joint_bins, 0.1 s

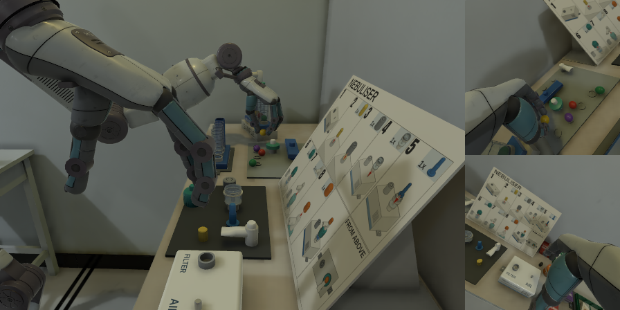R joints 62 56 -31 128 -134 91 -132, 641 -266 1028, 0 0 -100, 100 0 0, 119, tips 21 -14 152, 30 130 154, 6 130 155. L joints 49 23 10 91 34 -85 -22, 783 444 868, 1 0 -100, -97 25 -1, 15, tips 21 -42 152, 30 -80 154, 6 -76 153. Torso joints 473. Base. Camera 774 -576 1187, -8 92 -38, 100 8 -2

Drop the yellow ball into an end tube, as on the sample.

128 128 128 128 128 128 128 255 128 128 128 128 128 128 128 128 128 126 129 129 139 131 120 131 1 128 128 128 128 128 128 128 128 128 128 128 128 128
